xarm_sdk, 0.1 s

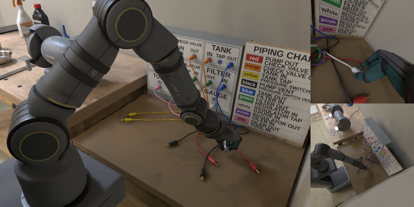R 492 -237 33, 26 8 -96, 47 -88 5, 3, tips 14 27 105, 14 47 106, 6 38 53. Base. Camera -118 -407 550, 69 51 -51, 59 -81 -1
arm.set_servo_cartesian([492.1, -237.1, 32.9, 176.8, -15.7, 28.8])
arm.set_gripper_position(33)
arm.move_thumb(13.8, 26.5, 104.6)
arm.move_index(14.2, 46.9, 105.6)
arm.move_middle(5.6, 37.5, 52.7)
base.move(0.0, 0.0, 0.0)

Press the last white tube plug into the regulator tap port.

arm.set_servo_cartesian([460.3, -204.3, 32.7, 176.9, -15.3, 11.3])
arm.set_gripper_position(0)
arm.move_thumb(16.9, 47.5, 96.6)
arm.move_index(17.7, 25.9, 95.8)
arm.move_middle(5.6, 37.5, 52.6)
